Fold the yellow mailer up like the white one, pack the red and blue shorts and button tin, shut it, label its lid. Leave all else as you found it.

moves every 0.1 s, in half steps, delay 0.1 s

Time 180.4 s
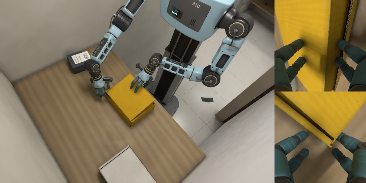C559 R483767402531593481482486403044t518470631i519530632m481530631r481470631e504682470 L534750405466590471568545558057t518537631i519464631m481464631r481538631e624693395

Ri500498499 L507500502526500469500t500494500i500511499m500510499r501491499
L507504502530500466500m500511499r501490499
L505506503531500464500t500497500i500508499m501507499r501494500
L503508503531500464500i500504499m501503499r501498500
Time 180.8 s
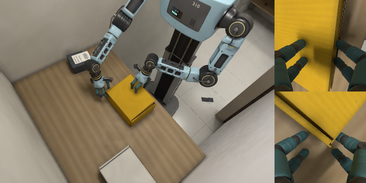C559 R483767402531593481482486403043t518470631i519529631m481530631r481470631e504682470 L535751405484598486574521564048t518533631i519469631m481469631r481532631e618692394

L502508501531500464500t500497500i500505500m500504500r500497500
L502510501531500464500t500498500i500503500m500503500
L502512499530500466500t500503500i500494501m500493501r500505500
Ri500499500 L502518501522500475500t500505500i500492500
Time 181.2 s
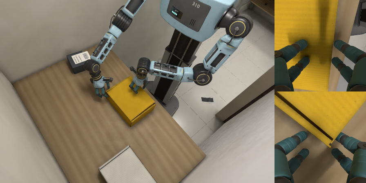C559 R483767402531593481482486403043t518470631i519529631m481530631r481470631e504682470 L535752406505600504576494565046t518531631i519470631m481471631r481530631e608690395

Ri500501500 L502520501i500491500m500493500
Ri500501500 L502516501i500492500m500496500
R499492502 L502502501m500497500r500501500
R481460508 L502460499
